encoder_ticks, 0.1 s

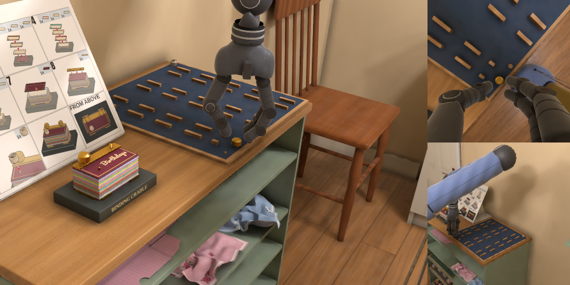R joints 121 29 -121 135 -61 9 -12, 533 -99 851, 0 0 -100, -92 -40 0, 23, tips 0 -24 176, 15 23 178, -15 22 178. Torso joints 562. Camera 264 880 1346, 27 -84 -46, -94 -34 7
3421,2375,670,3581,1353,2145,1906,23,0,-24,176,15,23,178,-15,22,178,562

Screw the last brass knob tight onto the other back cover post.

3411,2372,668,3579,1354,2134,1906,23,0,-24,176,15,22,178,-15,22,178,562
